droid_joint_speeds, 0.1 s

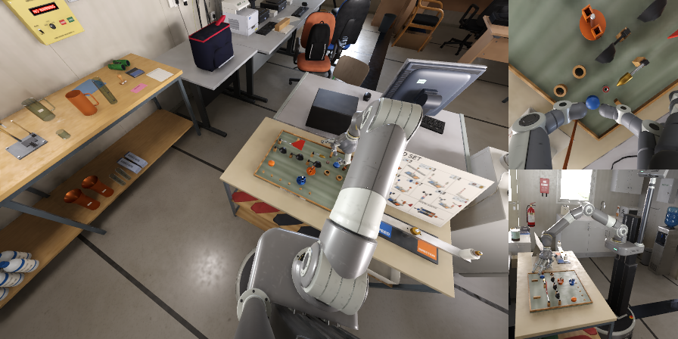R joints 10 58 -5 76 -8 55 -61, 706 -142 113, 0 2 -100, 87 49 1, 18, tips 0 -22 158, 30 124 157, 0 20 160, -30 125 157. Torso joints 869. Base. Camera 7 174 925, 52 14 -85, 25 -97 0

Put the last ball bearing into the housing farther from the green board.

[-0.04, 0.43, 0.10, -0.45, -0.09, -0.05, -0.20, 0.88, 0.000, 0.000, 0.000, 0.000, 0.000, 0.000, 0.000, 0.000, 0.000, 0.000, 0.000, 0.000, 0.000, 0.000, 0.000, 0.00]
